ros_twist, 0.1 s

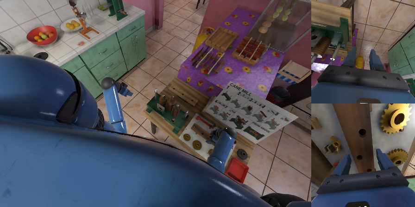R 419 -302 801, 3 10 -99, -96 26 0, 76. L 421 395 1015, 41 -11 -90, 26 97 0, 41. Base. Camera 88 26 1731, 41 19 -89, 41 -91 0

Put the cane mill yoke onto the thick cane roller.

right_twist: {linear: {x: 0.004, y: 0.000, z: -0.015}, angular: {x: 0.00, y: 0.00, z: 0.00}}
right_gripper: {position: 0.044}
left_twist: {linear: {x: 0.000, y: 0.000, z: 0.000}, angular: {x: 0.00, y: 0.00, z: 0.00}}
left_gripper: {position: 0.041}
cmd_vel: {linear: {x: 0.000, y: 0.000}, angular: {z: 0.00}}
